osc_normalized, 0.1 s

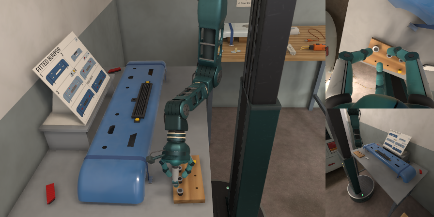R 204 309 96, 2 1 -100, -4 -100 -1, 41, tips 0 -28 152, 25 15 153, -25 14 152. Base. Camera 168 988 845, 8 -82 -56, -100 -6 -6

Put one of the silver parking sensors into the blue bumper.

[-0.016, 0.015, -0.053, -0.005, 0.002, -0.006, 0.44, 0.000, 0.000, 0.000, 0.000, 0.000, 0.000, 0.000, 0.000, 0.000, 0.000, 0.000, 0.000]
